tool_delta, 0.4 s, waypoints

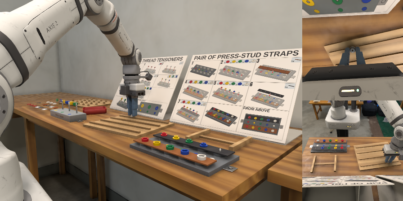R -79 179 961, 0 100 0, 68 0 -73, 17. Camera 212, 0 13 99, 100 2 0

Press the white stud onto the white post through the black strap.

R499500501500500500483
